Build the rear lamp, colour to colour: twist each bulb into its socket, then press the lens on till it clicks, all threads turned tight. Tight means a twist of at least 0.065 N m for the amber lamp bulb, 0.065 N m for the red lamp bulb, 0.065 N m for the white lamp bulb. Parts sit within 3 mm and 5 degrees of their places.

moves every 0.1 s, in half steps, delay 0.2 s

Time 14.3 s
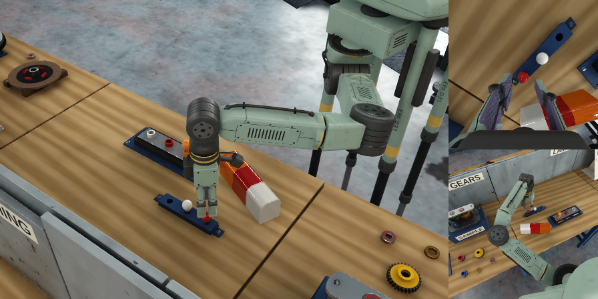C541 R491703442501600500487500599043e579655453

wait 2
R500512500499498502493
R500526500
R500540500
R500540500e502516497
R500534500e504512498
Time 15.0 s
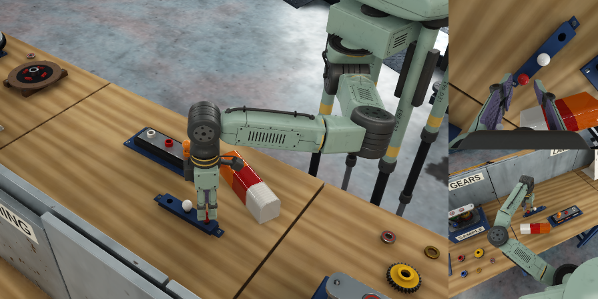C541 R491706442500600499487501599038e580657452

R500522500e501508498
R502512501e501506498
Re503500500
R500500500
R500498500500500500485
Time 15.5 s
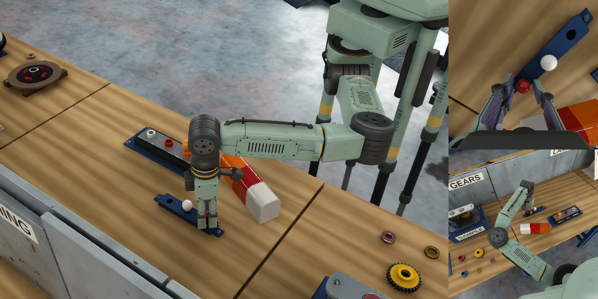C541 R491713442500600499487501599037e580660452

hold
hold
R500500500
hold
hold
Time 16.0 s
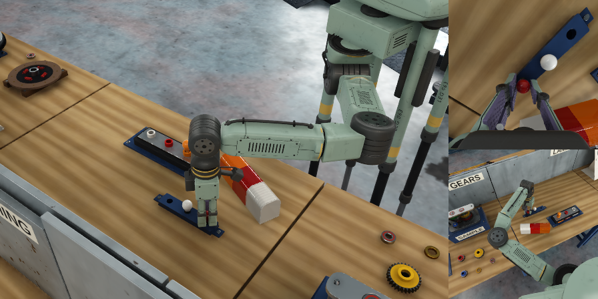C541 R491713442500600499487501599024e581659452

R500482500
R499462502
R496432505500488500500
R494416515500476500500e489454512
R483414540500468500500e481446516
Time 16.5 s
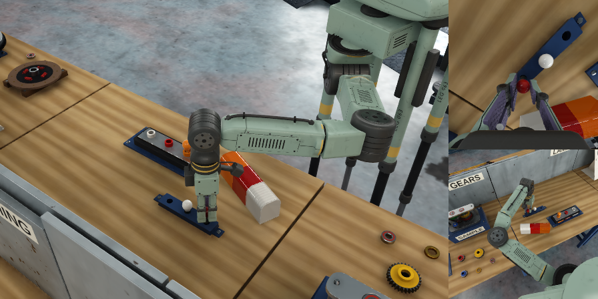C541 R491708442500600499486501599023e580658452

R472428564500466500500e470452517
R462456584501464498500e462464517
R457478595501464498500e458474516
R453494600502466501500e454480515
R454500598502466501500e452482517
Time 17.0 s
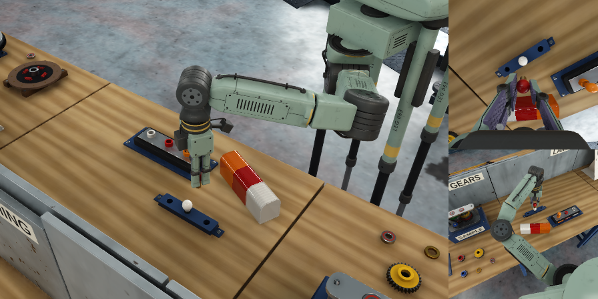C541 R485691456500600500458500591023e575647456

R456502599500464500500e450482520
R455500601500464500500e445482524
R455500604500464500500e443482527
R454500603502464501500e436498525
R456502599502466501500e432514524
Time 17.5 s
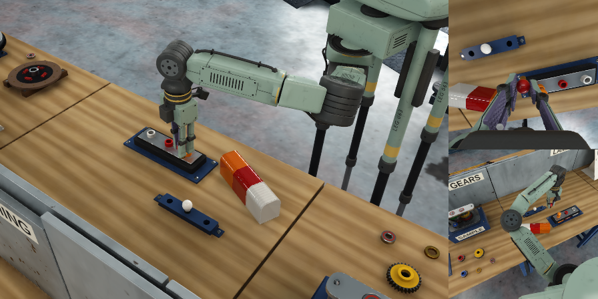C541 R473691482500600499432501573023e561641461

R459506592502466501500
R465520577500470500500
R474532555500476500500
R485536531502486501500
R494528511
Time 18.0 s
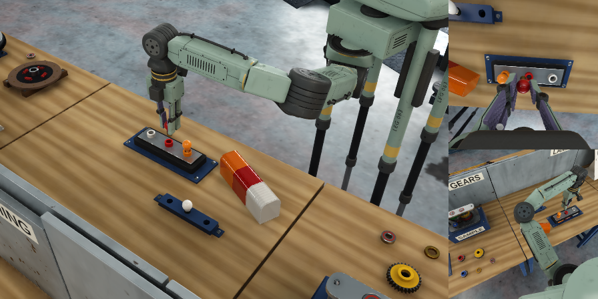C541 R463693506500600499414501550023e545642468

R500516503
hold
hold
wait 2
R500506500
R500514500
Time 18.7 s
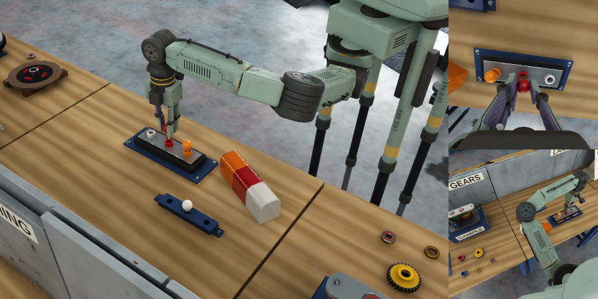C541 R461698508500600500412500547023e542645468

R500518500
R500518500e500500500
R500516500
R500514500
R500516500
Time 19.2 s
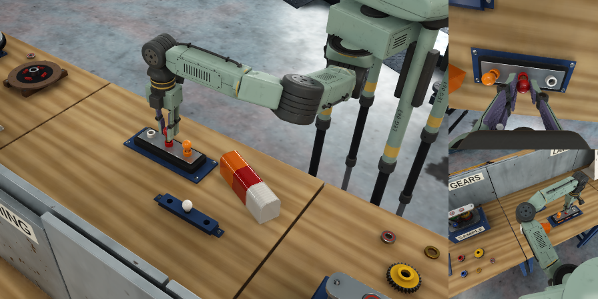C541 R461701508500600500412500547023e542646468

R498516499
R500508500
hold
R498502499
hold
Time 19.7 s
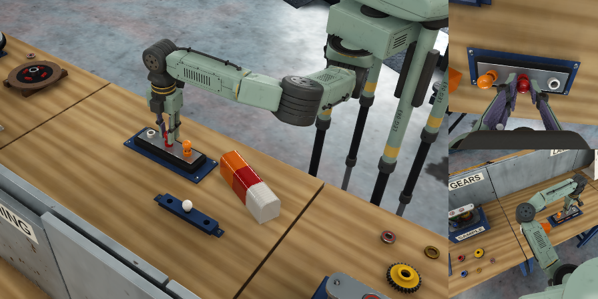C541 R461705508500600500412500547023e542647468

hold
R498502499500532500500
R498502499500566500500e495514496
R498502499500596500500
R498502499499608502500e496522495
R498502499500616500500
R498502499500616500500e495522496
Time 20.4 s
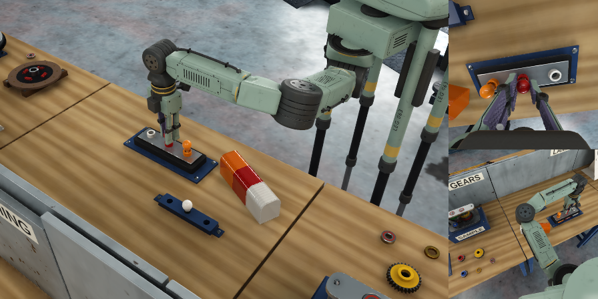C541 R461705508500600500436500577023e541649467

R498502499500616500500
R498502499499614502500e494518498
R498502499500604500500
R498502499500588500500
R498502499500562500500e498508499
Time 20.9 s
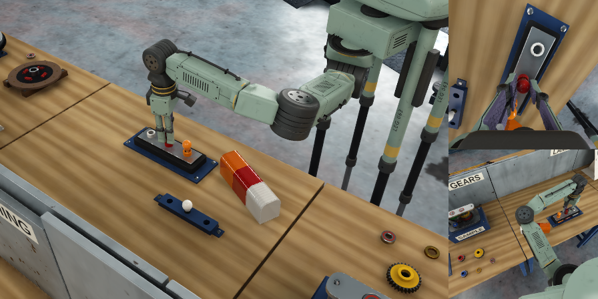C541 R462705508500600500531500595023e540655466

R498502499499540502500
R500500497499520502500
hold
hold
R500500500
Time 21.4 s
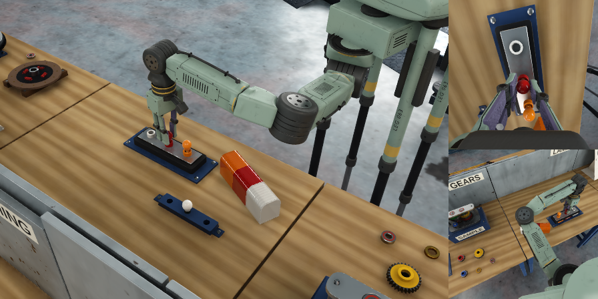C541 R461705508500600500573500569024e540657466

hold
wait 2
R500500500500500500510
hold
hold
R500500500
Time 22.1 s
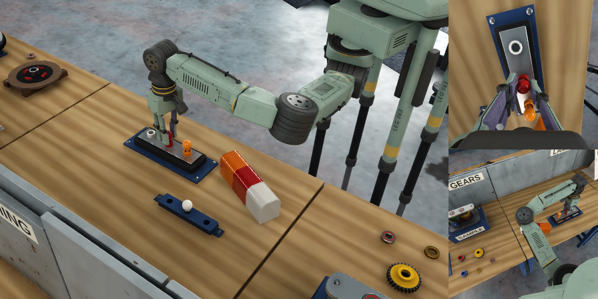C541 R462705508500600500573500568026e540657465

hold
hold
R500484500500500500510
R502466497500498500500
R504446488500488500500
R507442473500476500500
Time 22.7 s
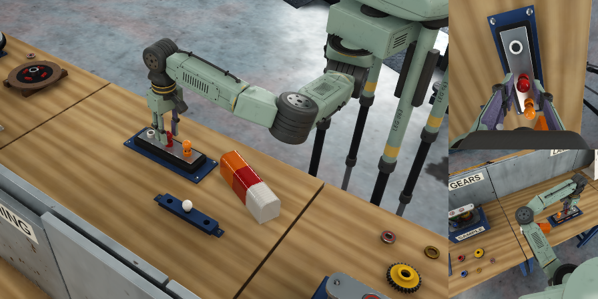C541 R461703508500600500573500568037e540657466

R514458448500470500500e530472490
R522482427501466498500e546484479
R526496415500464500500e548494476
R526500412500464500500e548500476
R524500414500464500500e546500479
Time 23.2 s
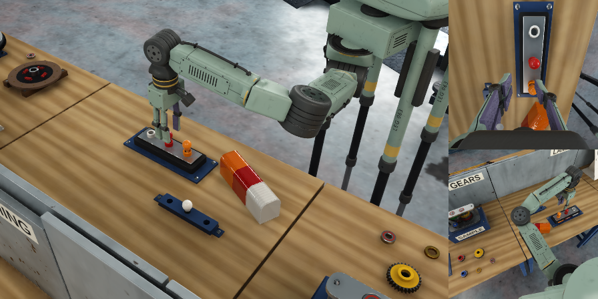C541 R465693496500600500555500583044e546651464

R526500415500464500500e543500482
R527500413498464499500e542500484
R524500414498464499500e537500487
R524500414500464500500e537502487
R525502416500464500500e533500489
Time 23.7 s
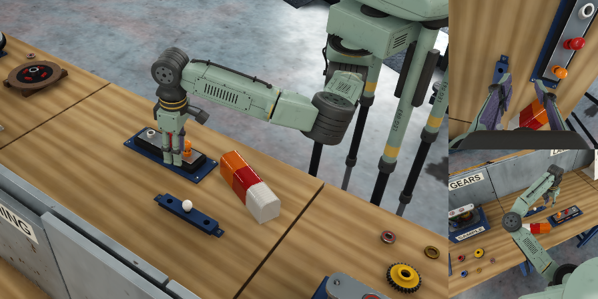C541 R472693474500600500526500597044e558651458

R524510418500466500500e530504490
R522522424498466499500e526506492
R516536445498470499500
R508540469499478502500
R505538484499488502500
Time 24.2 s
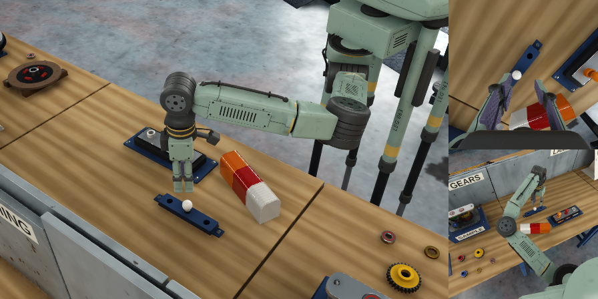C541 R478696453500600500495500600044e566652456

R502530494
R500514500
hold
hold
R500500500
